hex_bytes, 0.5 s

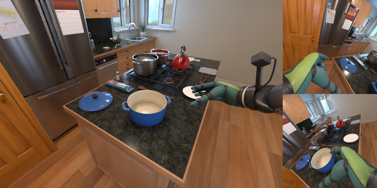R 192 250 364, -80 52 29, 38 8 92, 96, tips 15 -12 123, 21 106 124, 4 106 125, -13 107 122, -28 104 102. L -444 251 259, 48 60 65, 78 4 -62, 71, tips 15 12 123, 16 -105 124, 6 -43 76, -10 -40 69, -22 -38 62. Camera 557, 0 55 83, 100 0 0

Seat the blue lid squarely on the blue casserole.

800800800800800800000800800800800800800800800800800800800800800800901641B8C83E81F7C883280473680F8008D3810800800800800800800800800800
